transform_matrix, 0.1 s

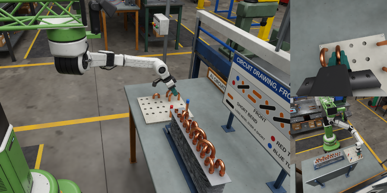R 914 294 63, 50 0 -87, 1 -100 0, 15. Base. Camera 425 -890 856, 20 81 -55, 97 -22 2
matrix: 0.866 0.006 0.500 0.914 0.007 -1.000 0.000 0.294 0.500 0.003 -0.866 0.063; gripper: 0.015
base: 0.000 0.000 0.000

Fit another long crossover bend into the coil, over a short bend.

matrix: 0.867 0.001 0.499 0.911 0.002 -1.000 -0.003 0.284 0.499 0.003 -0.867 0.091; gripper: 0.000
